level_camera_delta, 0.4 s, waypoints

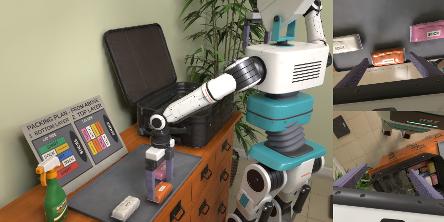R 444 235 1544, 0 100 0, -86 0 -51, 128. L -22 637 939, 0 100 0, 46 0 89, 124. Base. Camera 687, 0 35 94, 100 0 0

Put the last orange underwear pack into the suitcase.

R500500500 L501518500500500500500 B500500500
